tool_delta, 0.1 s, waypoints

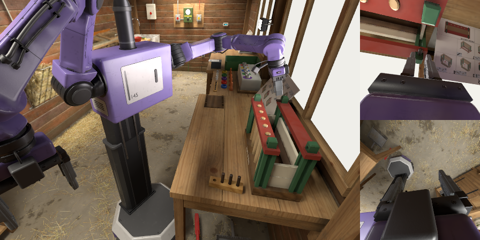R -262 310 223, 0 100 0, -64 0 -76, 94. L 449 357 812, 30 95 -6, 19 0 98, 26. Base. Camera 638, -1 53 85, 100 2 0

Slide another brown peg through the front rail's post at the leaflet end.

R499501500 L538415459525511475496 B500500500
